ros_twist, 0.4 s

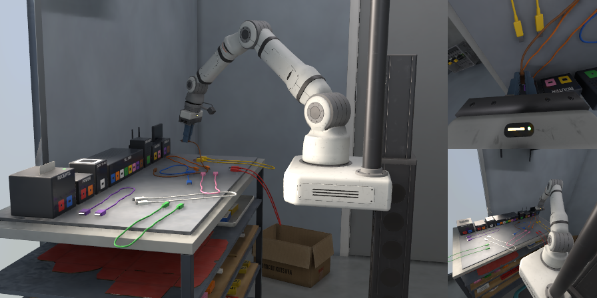R 633 -382 90, 22 -4 -98, 19 98 0, 10. Base. Camera -19 1758 434, 22 -96 -17, -97 -23 0

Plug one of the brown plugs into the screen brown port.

twist: {linear: {x: 0.082, y: -0.099, z: -0.086}, angular: {x: -0.01, y: -0.01, z: 0.39}}
gripper: {position: 0.000}
cmd_vel: {linear: {x: 0.000, y: 0.000}, angular: {z: 0.000}}
